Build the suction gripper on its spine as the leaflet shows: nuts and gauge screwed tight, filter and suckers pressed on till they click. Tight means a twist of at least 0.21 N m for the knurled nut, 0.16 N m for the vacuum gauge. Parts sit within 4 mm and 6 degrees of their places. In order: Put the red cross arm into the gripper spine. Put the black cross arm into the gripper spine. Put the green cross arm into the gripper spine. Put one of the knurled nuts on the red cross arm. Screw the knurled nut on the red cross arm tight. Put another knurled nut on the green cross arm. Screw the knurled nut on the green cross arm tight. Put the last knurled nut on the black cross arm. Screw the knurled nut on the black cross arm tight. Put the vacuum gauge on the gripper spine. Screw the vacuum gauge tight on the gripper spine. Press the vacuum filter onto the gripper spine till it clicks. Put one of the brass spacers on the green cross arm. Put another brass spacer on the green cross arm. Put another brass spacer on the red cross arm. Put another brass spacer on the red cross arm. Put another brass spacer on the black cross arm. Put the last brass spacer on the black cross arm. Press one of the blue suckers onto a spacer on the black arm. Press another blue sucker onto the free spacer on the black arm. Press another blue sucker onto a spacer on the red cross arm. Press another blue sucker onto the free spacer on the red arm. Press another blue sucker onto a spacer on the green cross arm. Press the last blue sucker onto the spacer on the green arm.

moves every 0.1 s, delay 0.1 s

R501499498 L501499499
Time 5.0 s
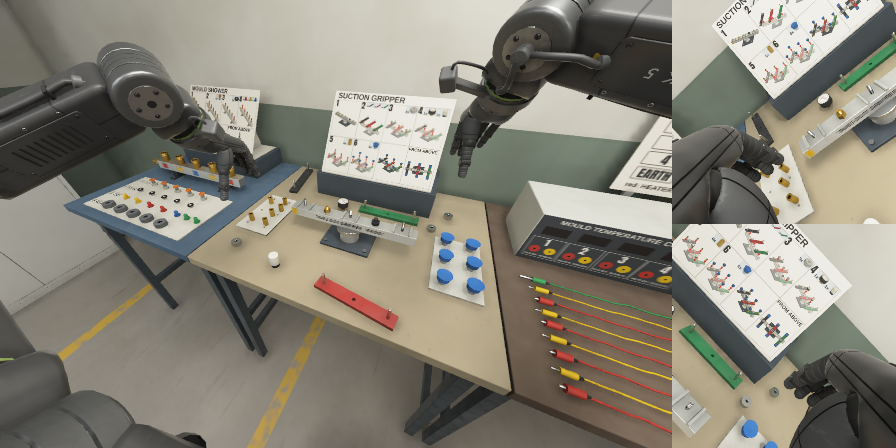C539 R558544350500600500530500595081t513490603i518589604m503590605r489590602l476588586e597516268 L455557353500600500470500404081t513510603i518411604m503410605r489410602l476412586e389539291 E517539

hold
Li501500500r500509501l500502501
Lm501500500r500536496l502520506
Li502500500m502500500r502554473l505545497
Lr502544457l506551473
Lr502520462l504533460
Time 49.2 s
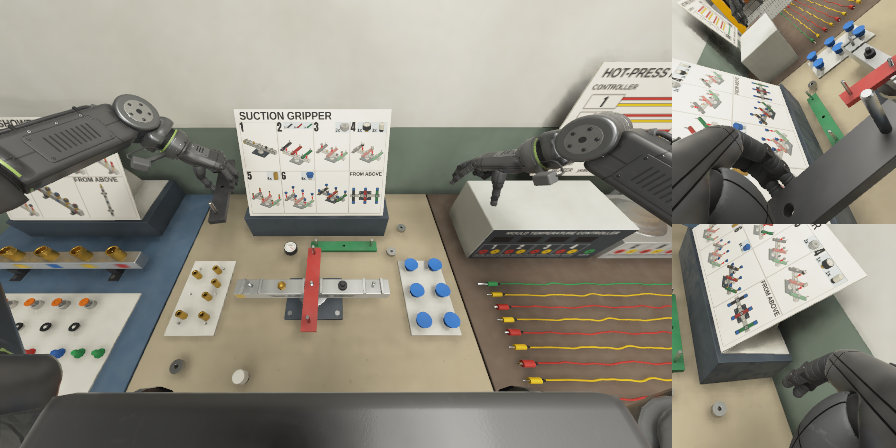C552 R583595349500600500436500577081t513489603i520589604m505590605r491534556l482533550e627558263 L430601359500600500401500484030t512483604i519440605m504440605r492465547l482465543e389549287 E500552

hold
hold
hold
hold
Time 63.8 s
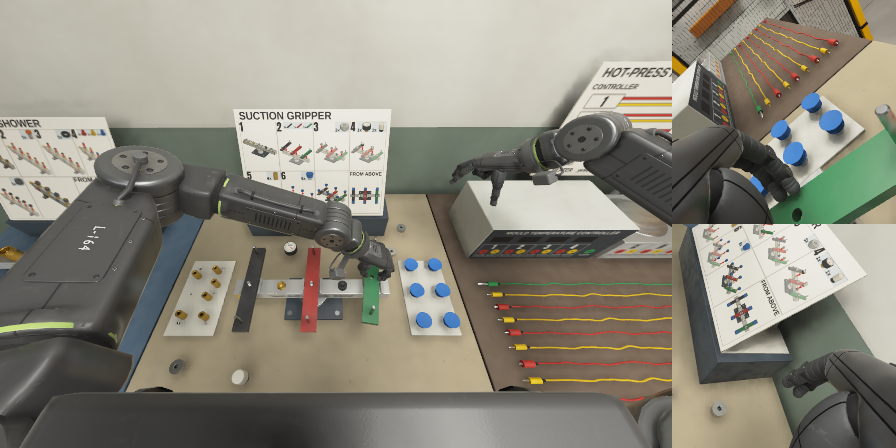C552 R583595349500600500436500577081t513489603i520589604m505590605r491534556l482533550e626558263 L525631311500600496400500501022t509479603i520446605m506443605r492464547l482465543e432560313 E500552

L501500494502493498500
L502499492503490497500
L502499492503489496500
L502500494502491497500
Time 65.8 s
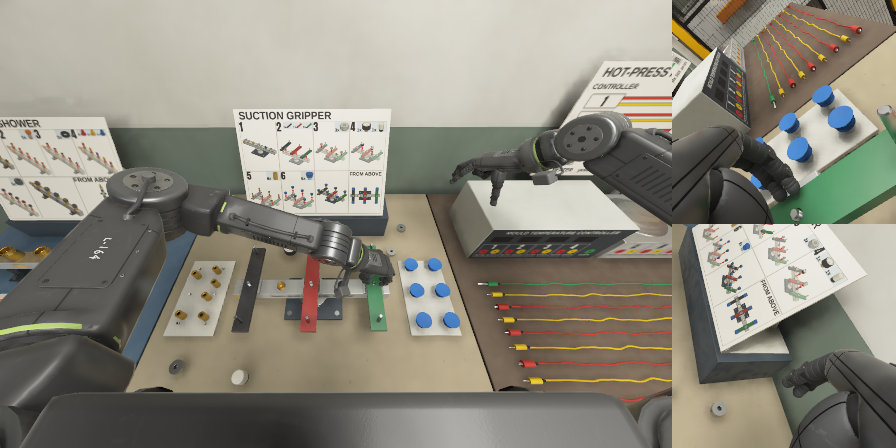C552 R583595349500600500436500577081t513489603i520589604m505590605r491534556l482533550e626558263 L526635309504600500401504487022t510479604i520446605m506442605r492464547l482465543e430568312 E500552

hold
L499500499
L498500498
hold
L498500497
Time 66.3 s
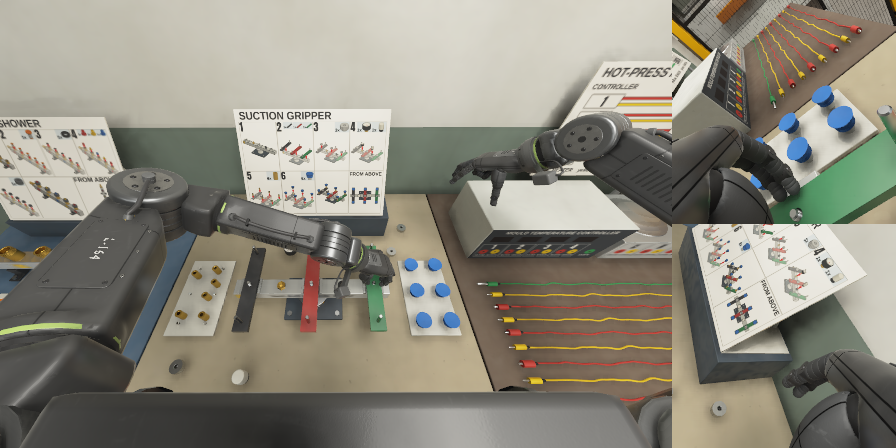C552 R583595349500600500436500577081t513489603i520589604m505590605r491534556l482533550e626558263 L526635309504600500401504488022t510479604i520446605m506442605r492464547l482465543e430568312 E500552

hold
L499500497
L500501497
hold
L500501498
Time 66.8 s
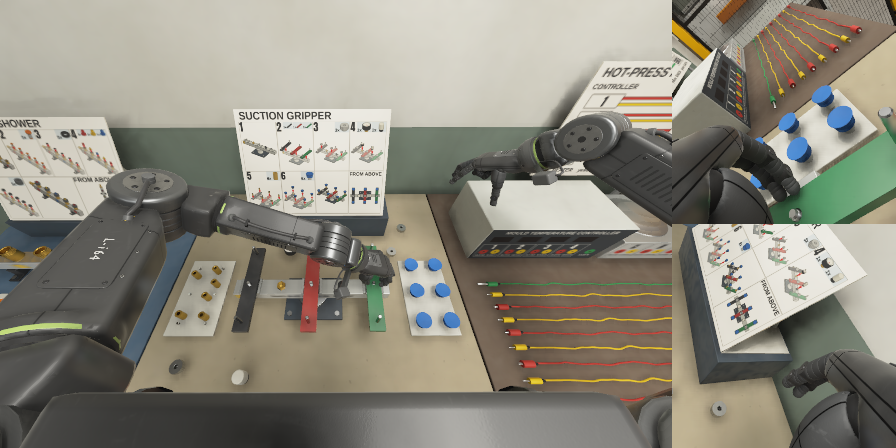C552 R583595349500600500436500577081t513489603i520589604m505590605r491534556l482533550e626558263 L526635309504600500401504487022t509478603i520446605m506442605r492464547l482465543e430568312 E500552

L500501499
L499501499
L499502499
L499504498
L499505498
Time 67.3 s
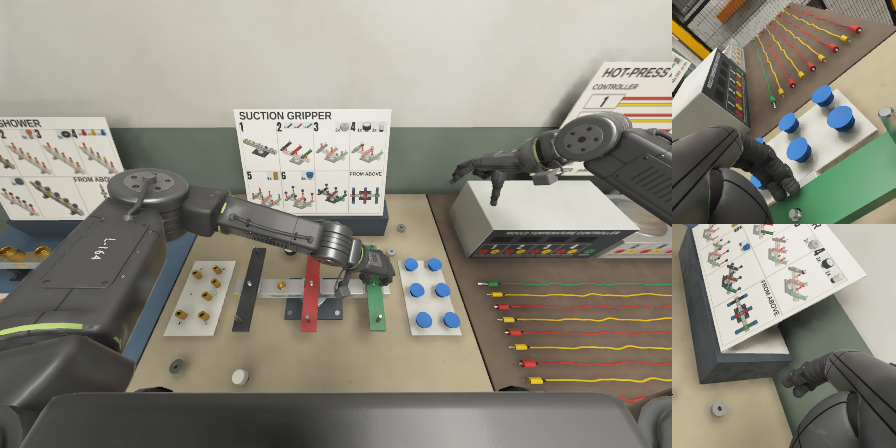C552 R583595349500600500436500577081t513489603i520589604m505590605r491534556l482533550e627558263 L526635309504600500401504488022t509479603i520446605m506442605r492464547l482465543e430568312 E500552

L499503498
L500501498i500501500
hold
hold
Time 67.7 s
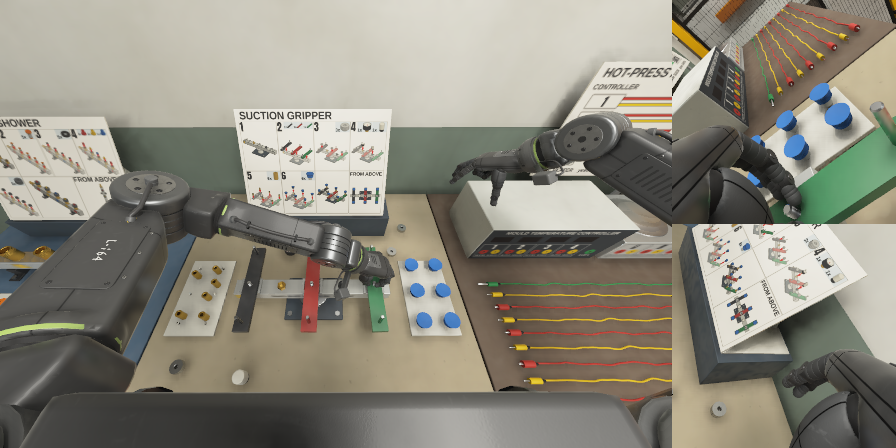C552 R583595349500600500436500577081t513489603i520589604m505590605r491534556l482533550e627558263 L526636309504600500401504488016t510476603i518456601m506440606r492464547l482465543e431569311 E500552

L500500498
hold
hold
R496505501t500505501i500492501m500495500 Lt505480493i500499500m499513494
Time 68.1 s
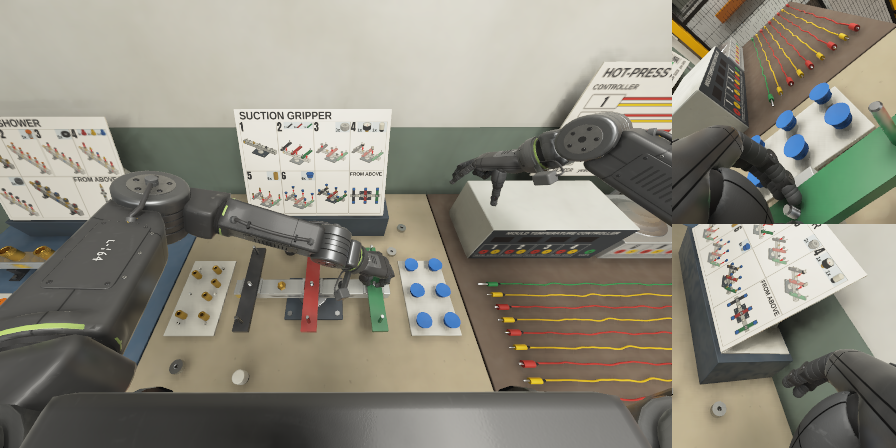C552 R583595349500600500436500577081t513489603i520589604m505590605r491534556l482533550e627558263 L526636309504600500401504488016t510476603i519456602m506440606r492464547l482465543e431570311 E500552

R493513505t500510501i500487501m500489500 Lt504491498i501491502m499506497r500500501l500500501
R488523509500499500500t500511501i500486501m500488500 Lt503506501i501481504m499497499r500502506l501501505
R485532513t500513500i500489500m500488500 Lt503512501i501479503m500493500r500501504l500501504
R480540517500498500500t500512500i500490500m500488500 Lt502513501m500491501r500501503
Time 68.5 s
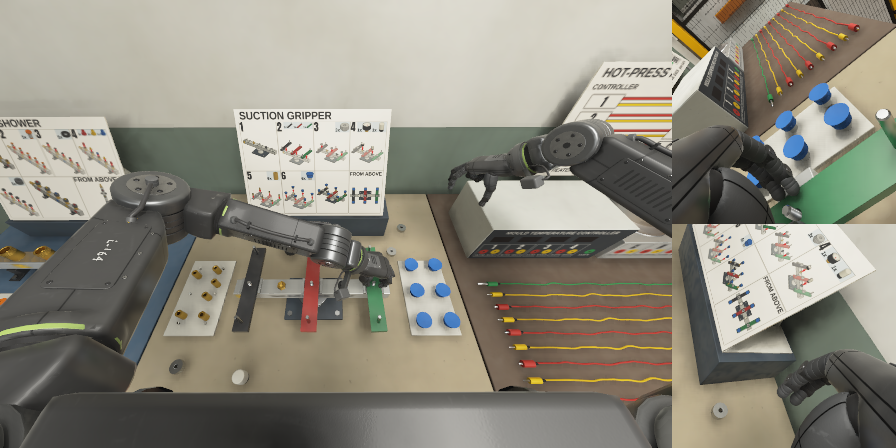C552 R581600351500600500436500577064t513500605i520575606m505578605r491534556l482533550e626560265 L526637309504600500401504488024t512478604i520443605m505440604r492466551l482466546e430570312 E500552

R476548520500498500500t500511500i500497500m500490500 Lt500508500r500500502l500500501
R473553523501497500500t500506500i500496500m500495500 Lt500503500m500498500l500500501
R472555524501497499500 L499498499r500500502l500500501
R473556524501497499500t500511499i500492499m500495499r500500498l501500498 L499492499r500500502l500500501
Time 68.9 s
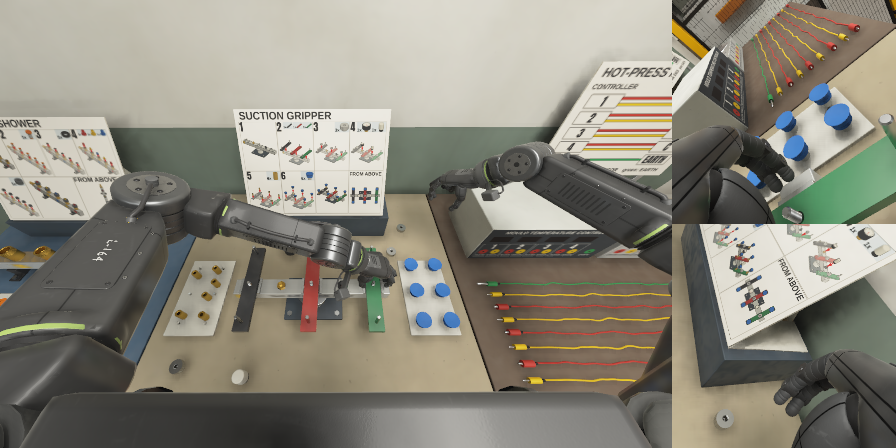C552 R573616358499600499434500575044t513511605i520568606m505568605r491534556l482533550e621566273 L526636309504600500401504488044t512489604i520433605m505432605r492466553l482466548e430570312 E500552

R473557523501497499500t500501500i500499500m500498500r501500500l501500500e472525531 L499484499l500500501
R475557522r500500501 L495473500501499500500l501501502
R477555520501498500500r500500501l500500501 L489466502500497500500
R481550516501498500500m500501500 L474465507500494500500
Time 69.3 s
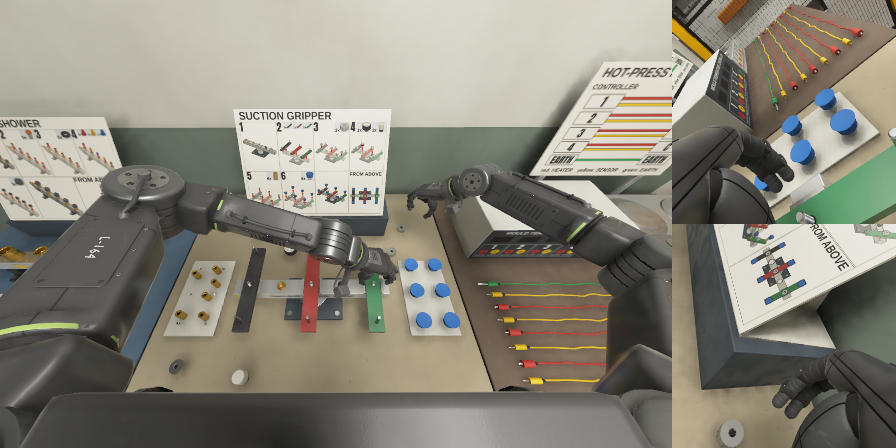C552 R565636366500600499431500573039t513514604i520566606m505566605r492534556l483533550e613574283 L525631309504600501401504487044t513489604i520432605m505433605r492466555l482467550e430567312 E500552

R485544512 L458470513500492500500
R490535507 L445478518500490500500e450476481
R494526503501499499500 L438484520500489501500e446479475
R497515500 L436489521499488501500e447482471
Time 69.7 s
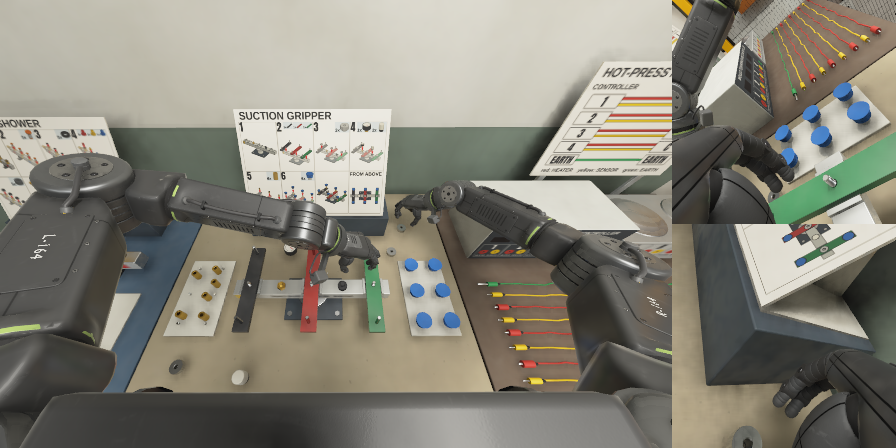C552 R560650370499600499430500571041t513513605i520566606m505566605r492534556l482533550e604582289 L512621314504600501403504478044t513489604i520432605m505433605r492466555l482467550e418559308 E500552

L435491521499487501500
L435492522499487501500
R500499499 L435493522499486501500
L435493522499486501500
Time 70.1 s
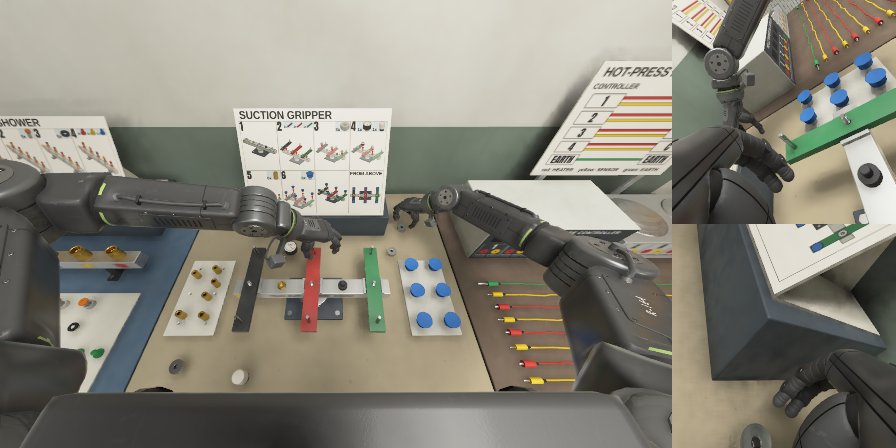C552 R560653371500600500429500571041t513513605i520566606m505566605r492534556l482533550e602584290 L491618321504600501407504464044t513489604i520432605m505433605r492466555l482467550e400554298 E500552

L435493522500486501500e465491460
L434493522500486502500e470493461
L434493522500486502500
L435493522499486502500
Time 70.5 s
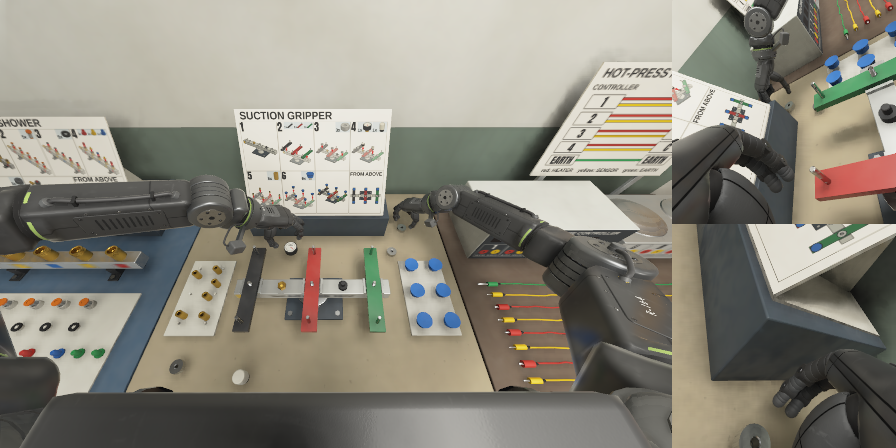C552 R560653371500600500429500571041t513513605i520566606m505566605r492534556l482533550e603585290 L470616329503600501414503449044t513489604i520432605m505433605r492466555l482467550e387552284 E500552

L435493522499486501500
L435493522500487501500
L436493522500487501500
L437493521500488501500
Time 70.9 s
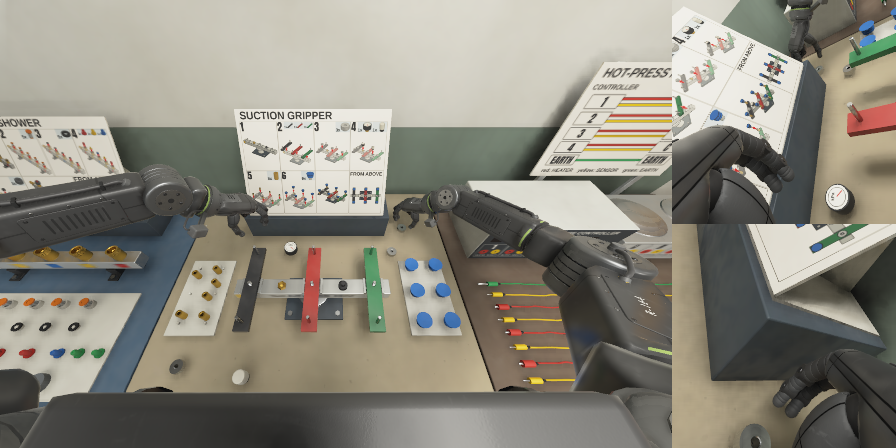C552 R560653371500600500429500571041t513513605i520566606m505566605r492534556l482533550e603585290 L448614337502600501423502436044t513489604i520432605m505433605r492466555l482467550e380552272 E500552

L439493520500488501500
L445493518500490501500e496499487
L453494516500492501500e498497493
L465495512500494501500
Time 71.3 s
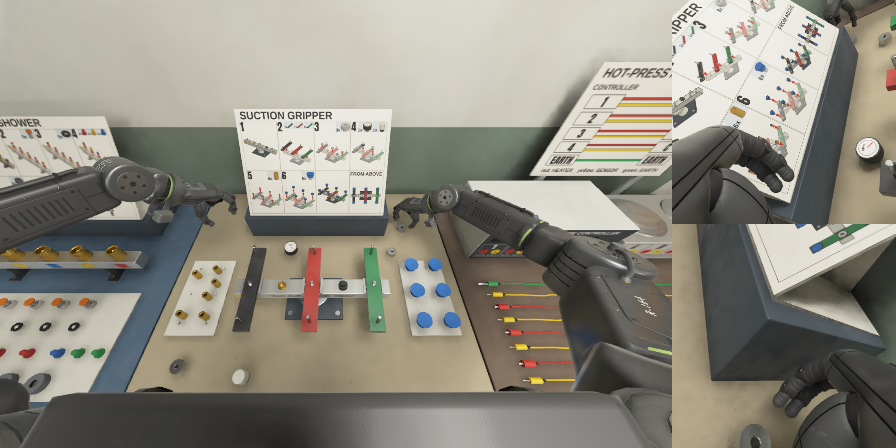C552 R560653371500600500429500571041t513513605i520566606m505566605r492534556l482533550e603585290 L428612344501600500432501427044t513489604i520432605m505433605r492466555l482467550e377553264 E500552

L475497509500496501500
L485498504
L493499501500499501500
hold
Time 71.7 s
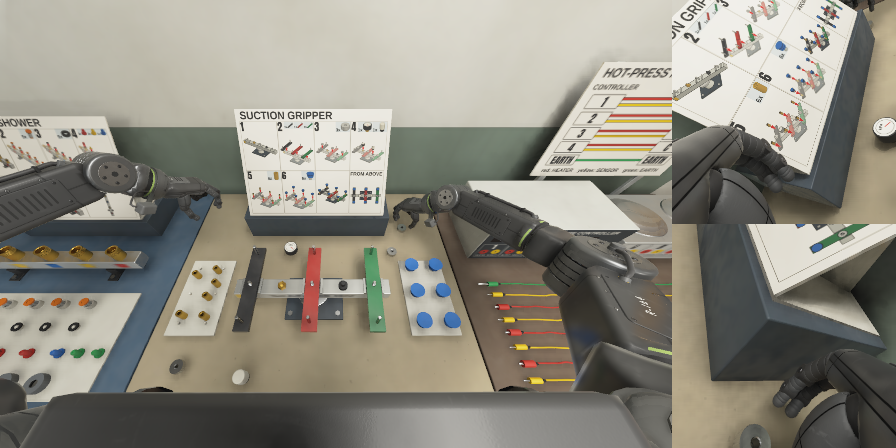C552 R560653371500600500429500571041t513513605i520566606m505566605r492534556l482533550e603585290 L420611347501600500435501424044t513489604i520432605m505433605r492466555l482467550e376552263 E500552

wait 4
L501499499
hold
hold
R501504499
R502509499
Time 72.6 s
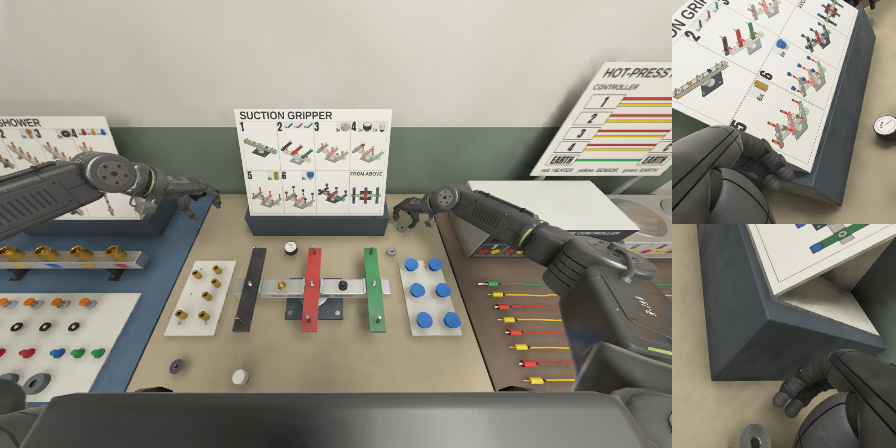C552 R560653371500600500429500571041t513513605i520566606m505566605r492534556l482533550e603585290 L420611347500600500435500424044t513489604i520432605m505433605r492466555l482467550e376552263 E500552

R502516499
R501519499t500503500i500497500m500497500
R500518499t500505500i500494500m500495500
R501514499501501500500t500505500m500495500
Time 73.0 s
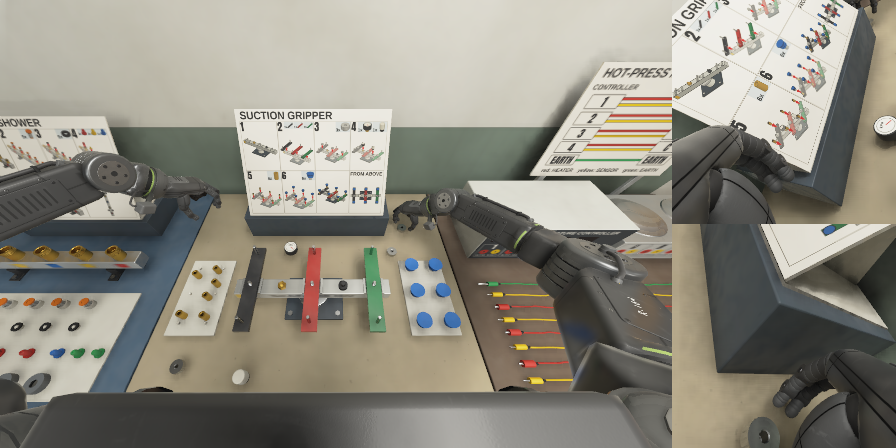C552 R561657371500600500429500571040t513513605i520566606m505566605r492534556l482533550e601587290 L420611347500600500435500424044t513489604i520432605m505433605r492466555l482467550e376552263 E500552

R501509499t500505500i500494500m500495500
Rt500504500i500494500m500495500
Rt500504500i500496500m500495500
Rt500504500i500500499m500495500
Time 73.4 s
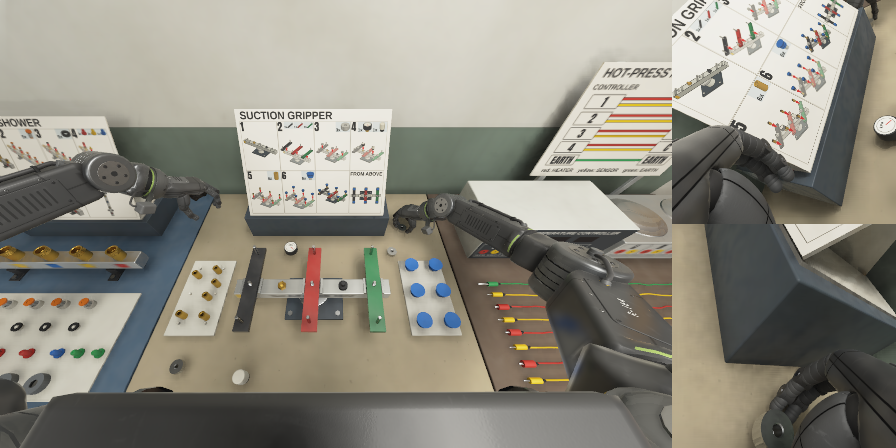C552 R561661371500600500430500571027t513519605i520558606m505559605r492534556l482533550e599589290 L420611347500600500435500424044t513489604i520432605m505433605r492466555l482467550e376552263 E500552

Rt500499500m500495500
Rt500505499i499495499m500498499
Rt501511497i499492499m500496498r500500497l500500498
Rt500509498i500494499m500498498l501500498
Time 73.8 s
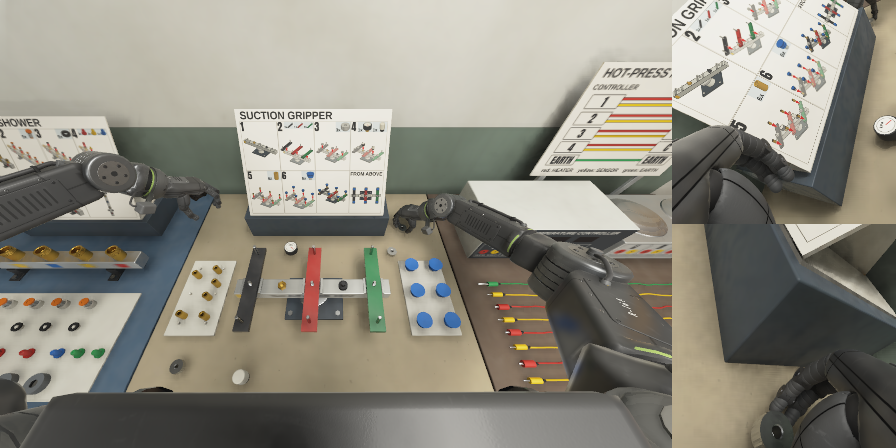C552 R561661371500600500430500571025t513519605i520557605m505556605r492534556l482533550e599589290 L420611347500600500435500424044t513489604i520432605m505433605r492466555l482467550e376552263 E500552

Rt500509498m500497499l501500498
Rt501510498i499494499r500500498l501500498
R500495499t501511498m500496499r500500498
R500487498t501512497r500500498l500500498
